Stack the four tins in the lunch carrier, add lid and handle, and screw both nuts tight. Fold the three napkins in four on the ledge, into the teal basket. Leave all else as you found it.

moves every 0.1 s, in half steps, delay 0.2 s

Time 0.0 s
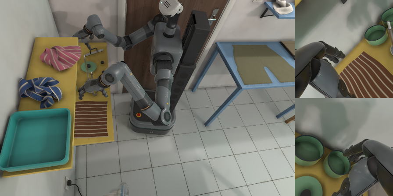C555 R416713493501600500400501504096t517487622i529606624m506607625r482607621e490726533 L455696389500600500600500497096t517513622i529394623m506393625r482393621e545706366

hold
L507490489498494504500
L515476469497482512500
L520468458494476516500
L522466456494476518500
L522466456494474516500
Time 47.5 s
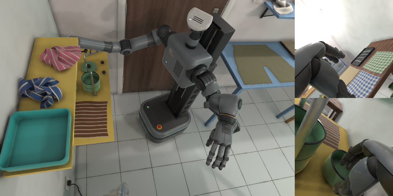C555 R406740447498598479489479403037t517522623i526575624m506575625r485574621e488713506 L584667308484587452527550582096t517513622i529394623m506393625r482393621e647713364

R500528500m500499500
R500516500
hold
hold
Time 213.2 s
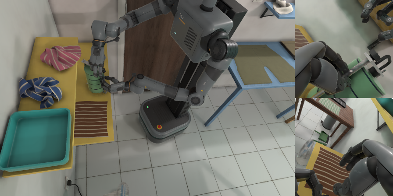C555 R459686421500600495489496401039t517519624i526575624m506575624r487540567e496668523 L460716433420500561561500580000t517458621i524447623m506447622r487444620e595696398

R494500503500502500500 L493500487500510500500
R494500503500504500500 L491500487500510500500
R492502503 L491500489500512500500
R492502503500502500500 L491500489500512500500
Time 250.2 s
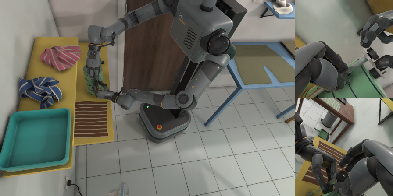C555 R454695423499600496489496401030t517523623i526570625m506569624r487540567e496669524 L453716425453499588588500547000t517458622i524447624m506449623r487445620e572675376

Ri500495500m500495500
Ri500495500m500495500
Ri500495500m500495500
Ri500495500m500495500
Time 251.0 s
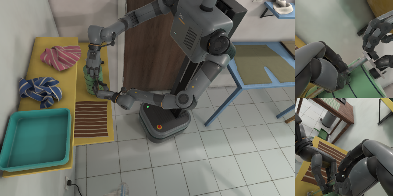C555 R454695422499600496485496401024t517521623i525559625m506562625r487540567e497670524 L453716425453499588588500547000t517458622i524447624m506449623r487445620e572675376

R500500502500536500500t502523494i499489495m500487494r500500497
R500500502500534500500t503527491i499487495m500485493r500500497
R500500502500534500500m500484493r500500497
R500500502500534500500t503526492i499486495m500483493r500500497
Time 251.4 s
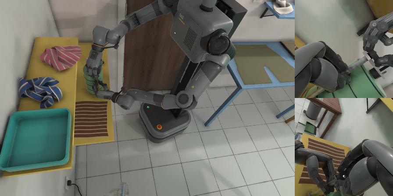C555 R454695422499600496464496407016t517527623i524557624m506561624r487540565e499672525 L453716425453499588588500547000t517458622i524447624m506449623r487445620e572675376

R500498502500536500500r500500497
R500500502500536500500r500500497
R500500502502534502500t505526491m500482492r500500497
R500500502502534500500
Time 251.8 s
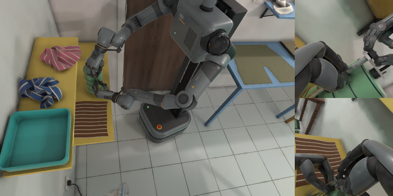C555 R454695422498600496439495421015t515527623i524557624m506561625r487540561e502676523 L453716425453500588588500547000t517458622i524447624m506449623r487445620e572675376

R500500502500534500500r500501498
R500500504500522500500
hold
Rm500482491r500501499
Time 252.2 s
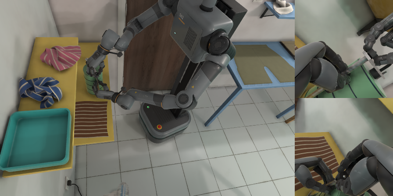C555 R453695422497600497424495435015t515527623i524557624m506561625r487541558e504678520 L453716425453500588588500547000t517458622i524447624m506449623r487445620e572675376

hold
hold
R500502502502506500500
R500502502502510500500t507526491r500501499
R500500504500512500500
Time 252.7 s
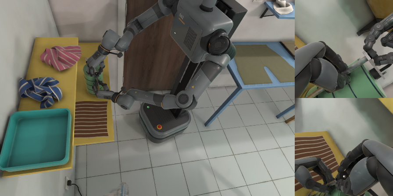C555 R453695422496600497423495436015t515527623i524556624m506561625r487542557e504678519 L453716425453500588588500547000t517458622i524447624m506449623r487445620e572675376

R500500504500514500500 Lt506477490i499516493m500499501r500504498
R502500504500514500500
R502502502500512500500
R502502502500512500500
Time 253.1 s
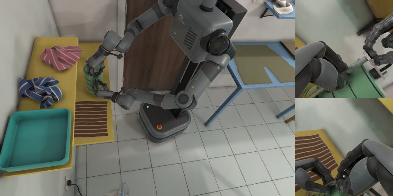C555 R453695422496600497417495444015t515527623i524557624m506561625r486543556e504679518 L453716425453500588588500547000t517459623i524447624m506449623r487445620e572675376

R502502502502512498500
R502502504502508498500t508527491
hold
hold
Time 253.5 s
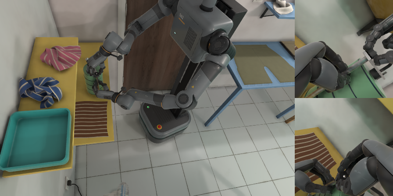C555 R453695422496600498414496449015t515527623i524557624m506561625r486543556e505679516 L453716425453499588588500547000t517459623i524447624m506449623r487445620e572675376

R500502502500506500500
R500502502500512500500
R502502502500514500500
R502502504502512500500
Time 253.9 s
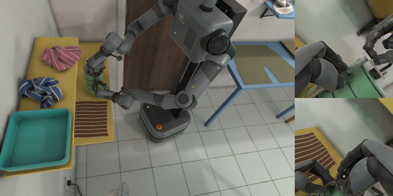C555 R453695422496600497412495453015t515527623i524557624m506561625r486543556e505679515 L453716425453499588588500547000t517459623i524447624m506449623r487445620e572675376

R502502504502512500500
R502502502500514498500
R502502502500514498500
R502502502500512500500t509527491
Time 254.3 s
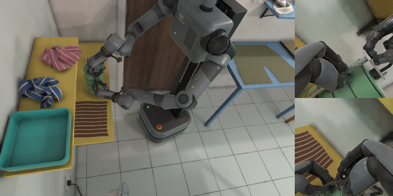C555 R453695423496600498408495460015t515527623i524557624m506561625r486543556e506680513 L453716425453499588588500547000t517459623i524447624m506449623r487445620e572675376

R502502502502508500500
Lt505476489i499517492r500504498
hold
hold
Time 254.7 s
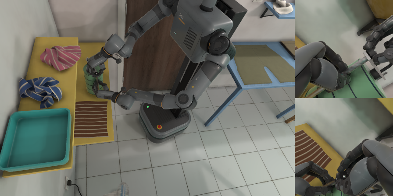C555 R453695423496600499406495465015t516527623i524557624m506561625r486543556e506680512 L453716425453499588588500547000t517458623i524447624m506449623r487445620e572675376

Rt505514497i499493498m500491496
Rt499500500i500499500m500499500
Rt500499500i500501500m500501500
R502502504t501499500i500502500m500501500
Rt501498500i500502500m500501500
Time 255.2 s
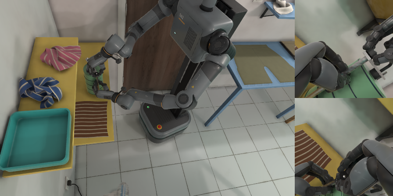C555 R453695422496600498406495465019t514525623i524558625m506563626r486543556e506680512 L453716425453499588588500547000t517458623i524447624m506449623r487445620e572675376

Rt501497500i500502500m500501500
Rt501493500i501511500m500509499r500498504
Ri501514499m500512498r500497506
Rt501497501i502516499m500508499r500498507
Rt500501501i501507500m500502500r500499506
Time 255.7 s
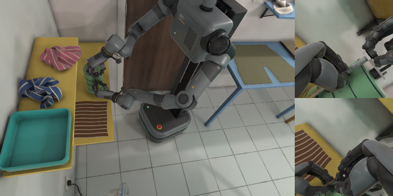C555 R453695423496600499406496466030t516521623i525566625m506569625r487542558e506680512 L453716425453499588588500547000t517458623i524447624m506449623r487445620e572675376

Rt500502500i500501500m500499500r500500504
Ri500497501r500500503
hold
hold
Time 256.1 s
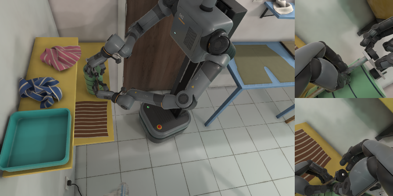C555 R453696423496600499406496466038t517520624i526575624m506574625r487540565e506680512 L453716425453499588588500547000t517458623i524447624m506449623r487445620e572675376

R502496500i500499500
R502494500
R502494500500492500500
R502496500500476500500
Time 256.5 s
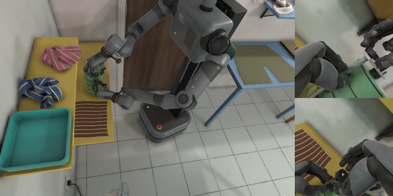C555 R453695423496600499406496466036t517521623i526573625m506574625r487540566e506680512 L453716425453499588588500547000t517458623i524447624m506449623r487445620e572675376

R500498500500466500500
R500498500498462500500e489490531
R502500500500462500500
R502500500500460500500
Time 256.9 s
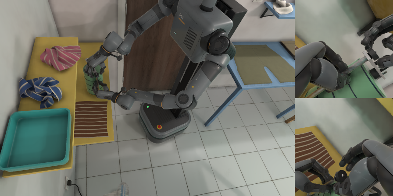C555 R453695423496600498416496446036t517521623i526573625m506574625r487540566e504679517 L453716425453499588588500547000t517458623i524447624m506449623r487445620e572675376

R502498500498462500500
R502498502498462500500
R502500500500462500500
R502500500500462500500
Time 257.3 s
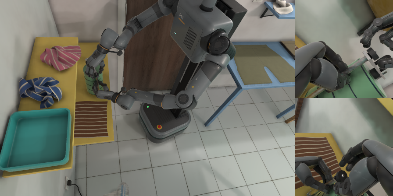C555 R453695423497600497435495424036t517521623i526573625m506574625r487540566e502676522 L453716425453499588588500547000t517458623i524447624m506449623r487445620e572675376

R500500500500462498500
R500500500500462498500
R502500500500462500500
R502500500500462500500
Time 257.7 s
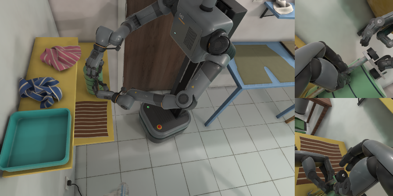C555 R453695423498600496459496409036t517521623i526573625m506574625r487540566e499673524 L453716425453499588588500547000t517458623i524447624m506449623r487445620e572675376

R502500500500462500500
R502500500500462500500
R502502500500472500500
R500500500500486500500
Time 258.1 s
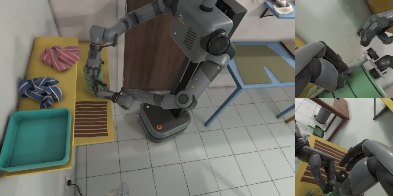C555 R454696423499600496487496401036t517521623i526573625m506574625r487540566e497669524 L453716425453499588588500547000t517458623i524447624m506449623r487445620e572675376

hold
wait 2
Rt500504500i499494500m500495500
Rt500499500
Rt500499500i499494500m500495500
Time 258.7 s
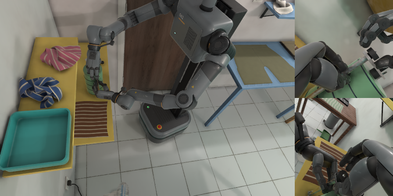C555 R454696423500600496493496400036t517520623i526573625m506573625r487540566e496668524 L453716425453499588588500547000t517458623i524447624m506449623r487445620e572675376

Rt500499500i499494500m500495500
Ri499494500m500495500
Ri499493500m500495500
Ri499493499m500495500
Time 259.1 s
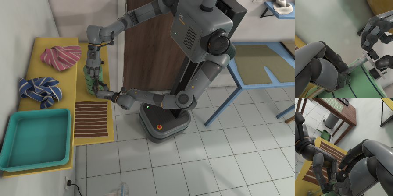C555 R454696423500600496493496400029t517520624i525565625m506567625r487540566e496668524 L453716425453499588588500547000t517458623i524447624m506449623r487445620e572675376

Ri499493499m500495500
Ri500499499m500495500
R500500502500502500500t500506499i500497499m500499499
R500500502498510500500t501515497i499493497m500495497r500500498
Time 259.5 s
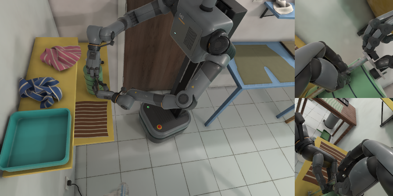C555 R454696422500600496493496400024t517520624i525559625m506562625r487540566e496668524 L453716425453499588588500547000t517458623i524447624m506449623r487445620e572675376

R502498502498518500500t502525494i499487496m500490495r500500497
R500498502500520500500t502529491i499484494m500486493r500500497
R498498502500520500500t500525492i499485494m500486493r500500497
R498498502500520500500t501526491i499483493m500483492r500500497
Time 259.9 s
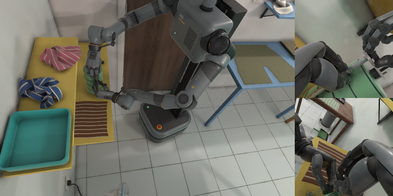C555 R454696423500600495486495401017t519526623i524558624m506561624r487540565e497669525 L453716425453499588588500547000t517458623i524447624m506449623r487445620e572675376

R500498502500522502500r500500497
R500498502500522502500i499484494r500500497
R498498504500520500500t504527491i499485494
R498500504500514500500r500501497
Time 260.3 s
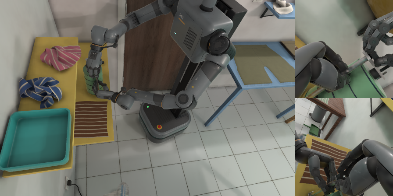C555 R454696422499600495470495405015t515526623i524555624m506561624r487540561e499672525 L453716425453499588588500547000t517458623i524447624m506449623r487445620e572675376

hold
hold
R500500504502508500500t506527491m500483492r500501499
R498500504502518500500
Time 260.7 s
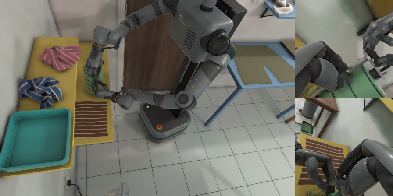C555 R454695422499600495462495407015t514526623i524555624m506561624r487541557e499673525 L453716425453499588588500547000t517458623i524447624m506449623r487445620e571675376

R498500504500522500500
R498500504500522500500
R498500504500524502500t508527491r500501500
R498500504500524502500
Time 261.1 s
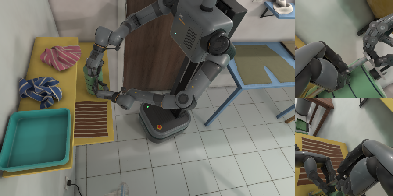C555 R454695422499600496454496411015t513526623i524555624m506561625r487542557e500674524 L453716425453499588588500547000t517458623i524447624m506449623r487444620e571675376

R497500506502522500500
R497500506502520500500t506528490i499486495m500480491
R497502506502514500500
R497502506
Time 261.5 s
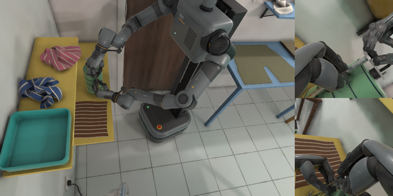C555 R454695422498600496439495421011t518528623i524552623m506561625r486543557e502676523 L453716425453499588588500547000t517458623i524447624m506449623r487445620e571675376

hold
hold
R495502506500502500500t502515496i500494498m500490496
Rt499500500i500501500m500499500
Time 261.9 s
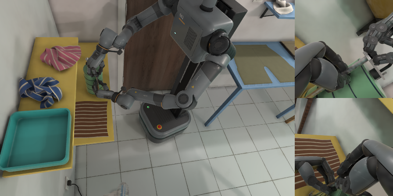C555 R454695422497600496436495423011t518528623i524550624m506560625r486543557e502676522 L453716425453500588588500547000t517458623i524447624m506449623r487445620e571675376

Rt500499500m500501500
Rt500499500i500501500m500501500
Rt500498499i500501499m500501499
Ri500502499m500502499
R497502506t500493500i501512500m500508499r500499504
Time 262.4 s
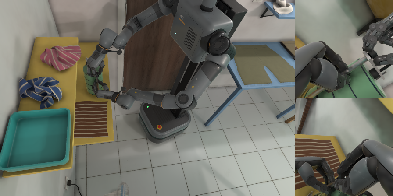C555 R454695422497600496436495424016t518526623i524553625m506563626r486543557e502676522 L453716425453499588588500547000t517458623i524447624m506449623r487445620e571675376

Rt500491501i502518500m500512499r500499505
Rt499494501i502524500m500509500r500499505
Rt499499500i501515499m500503500r500499505
Rt499502500i500504500r500499504
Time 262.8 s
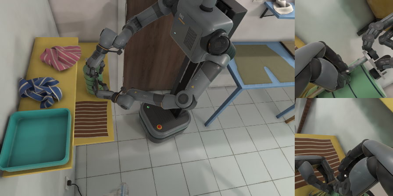C555 R453696423497600496435495424035t518519623i525567624m506573624r487542561e502676523 L453716425453499588588500547000t517458623i524447624m506449623r487444620e572675376

Ri500497501r500499504
Ri500496501
R502498500t500501500
hold
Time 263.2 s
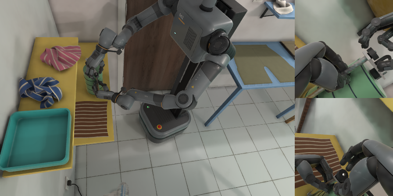C555 R453696423497600496435496424038t517520623i526575624m506574624r487541566e502676523 L453716425453499588588500547000t517458623i524447624m506449623r487444620e572675376

hold
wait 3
R502498502500486500500
R500498502502472502500
R500496502502466502500
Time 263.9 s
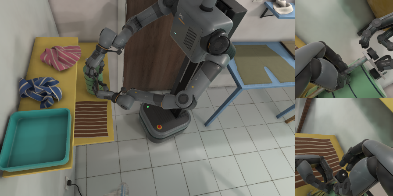C555 R453696423498600496438496421037t517520623i526574624m506573624r487540567e502676523 L453716425453499588588500547000t517458623i524447624m506449623r487444620e572675376

R500496502500466500500
R502496500498466500500
R502498500500466500500
R502500500500466500500
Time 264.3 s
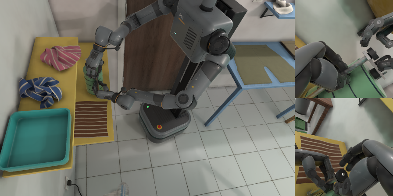C555 R453695423498600496457496410037t517520623i526574624m506573624r487540567e500673525 L453716425453499588588500547000t517458623i524447624m506449623r487444620e572675376

R500500500500468498500
R500498500500468498500
R502500500500468500500
R502500500500480500500
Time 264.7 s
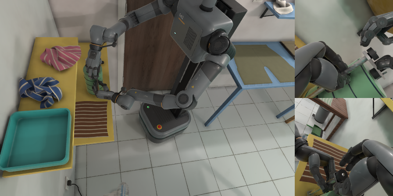C555 R453695423499600496481496402037t517520623i526574624m506573624r487540567e497670525 L453716425453499588588500547000t517458623i524447624m506449623r487444620e572675376

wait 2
R502498500500500500500
hold
R502494500500502500500
R504488500500504500500
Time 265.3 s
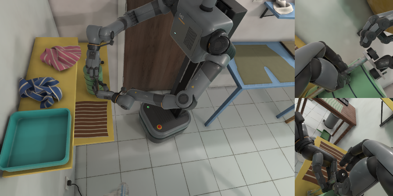C555 R453695423500600496493496400037t517520623i526574624m506573624r487540567e496668524 L453716425453499588588500547000t517458623i524447624m506449623r487444620e572675376

R504484502500504500500
R504484502500506500500
R504476500500510500500
R504472502500516500500
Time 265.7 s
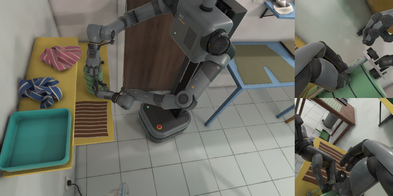C555 R453694423500600496491496400037t517520623i526574624m506573624r487540567e495668525 L453716425453499588588500547000t517458623i524447624m506449623r487444620e572675376

R509474509500526502500
R514482518500532500500
R518484524500534500500
R518484524500534500500
